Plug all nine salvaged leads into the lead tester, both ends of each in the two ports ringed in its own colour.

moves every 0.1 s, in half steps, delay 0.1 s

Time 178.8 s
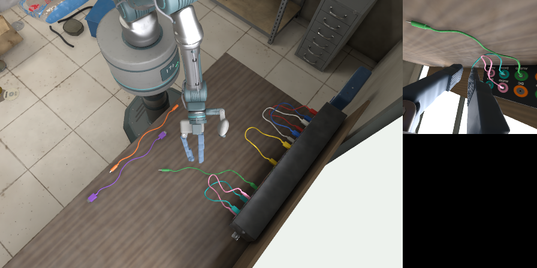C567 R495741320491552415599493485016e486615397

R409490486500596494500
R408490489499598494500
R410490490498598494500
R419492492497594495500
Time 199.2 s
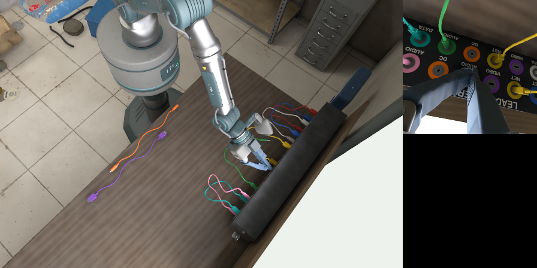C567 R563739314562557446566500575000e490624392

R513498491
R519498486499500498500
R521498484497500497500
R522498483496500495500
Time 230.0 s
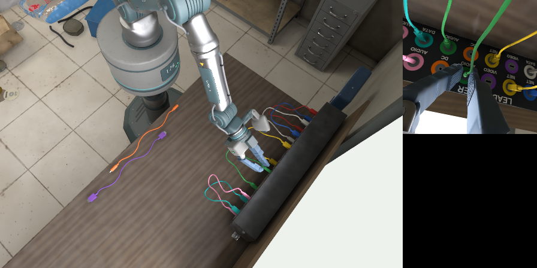C567 R558736319563556446565500576016e486617396

R434452555500496500500
R421460552500492500510
R405480549502484499500
R395500545503478497500
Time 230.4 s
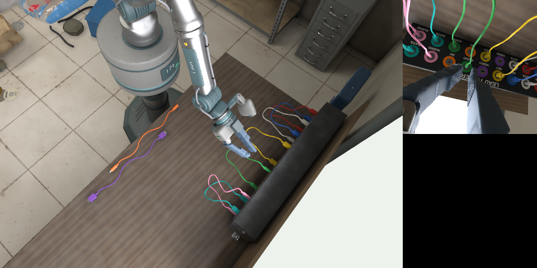C567 R543727330565555448562500578016e475606400

R388516541505472496500
R386522538505468496500
R384528539505462497500
R385528541505454497500
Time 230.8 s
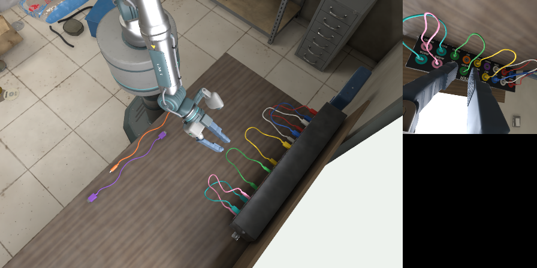C567 R519731338576555465544496589026e457607392

R385528543505444497500
R384526544505436498500
R380528545506428500500
R379530548504420501500
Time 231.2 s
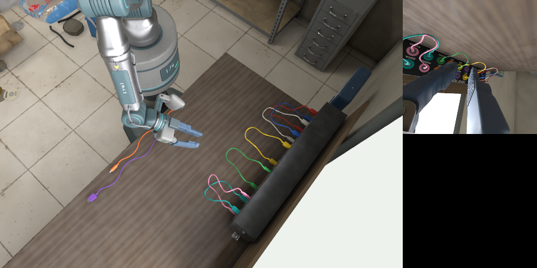C567 R495736347585553501504492600026e438615381

R378530549504414504500
R379530546506416504500
R392528537505426505500
R414528529505440504500
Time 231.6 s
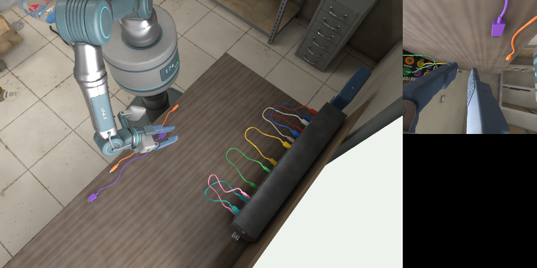C567 R470743356569553550447489584026e430628372

R447528519503462504500
R472526512501480503500
R488514507
hold
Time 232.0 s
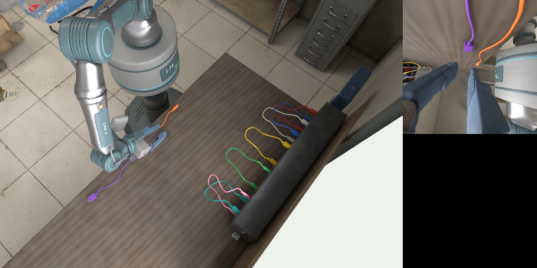C567 R460748359554553566429487569026e430634369

hold
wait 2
R501500503
hold
hold
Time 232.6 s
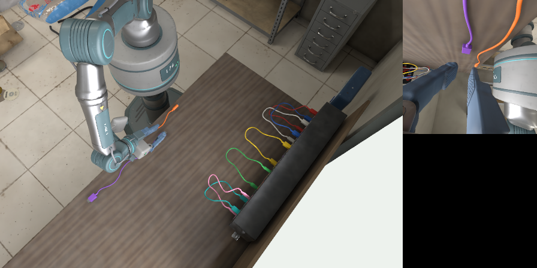C567 R460748359553553566429486569026e430634369

R499498502
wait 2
R502510504501500498500
R505526503
R505538503502500497500
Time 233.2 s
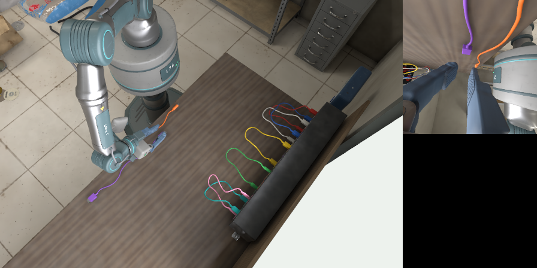C567 R460751360554552566429486569026e431637367

R503542502
R501538503
R501528503
R501516503
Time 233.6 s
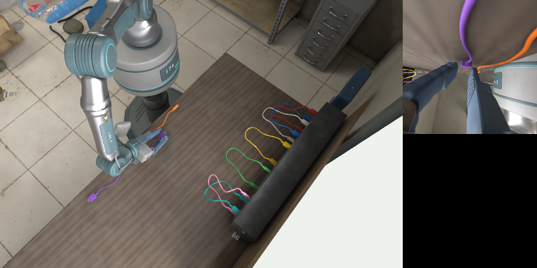C567 R461759360554551567428487569026e430644364

R501506503499500502474
hold
hold
R497506505
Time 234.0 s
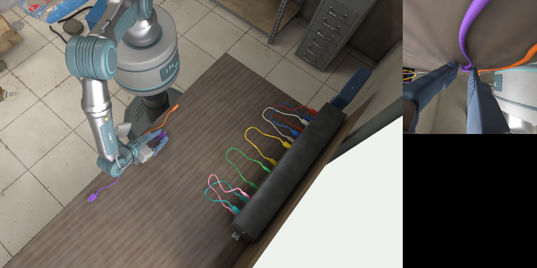C567 R461760359555551566428488569019e431645364

hold
hold
R500484507
R509464508500502500500
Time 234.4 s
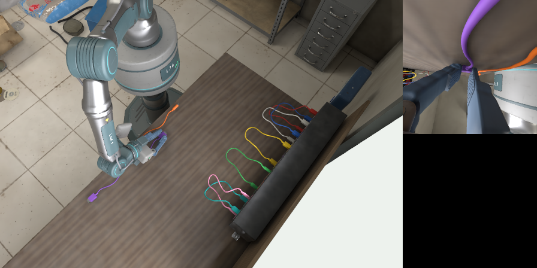C567 R461760359555551567429487569018e431644364

R534454511500508500500
R559458516500512500500
R584470518500518500500
R598478519499522497500
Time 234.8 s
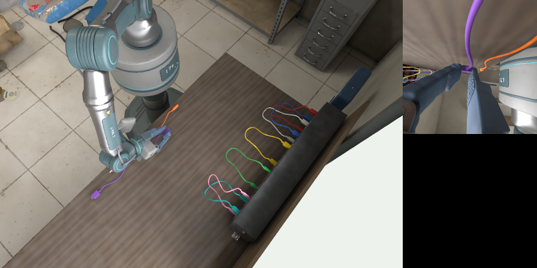C567 R470752361559551563433487573018e436635368

R603482520499524497500
R604484521499526497500
R605484522501530498500
R604484520501534498500
